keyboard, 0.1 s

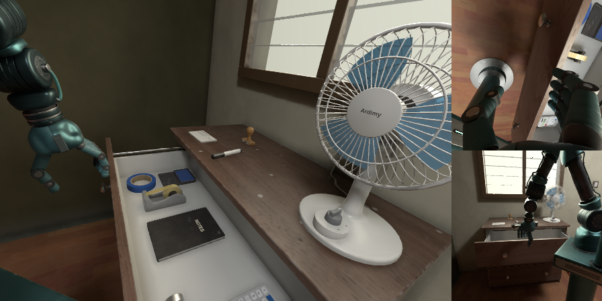R -335 300 446, 16 97 16, 69 -23 69, 84, tips 0 -52 145, 35 50 147, 12 50 146, -12 50 147, -35 50 147. Camera 513, 5 39 92, 99 -12 0

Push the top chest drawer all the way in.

> a3 f23 s3 e3
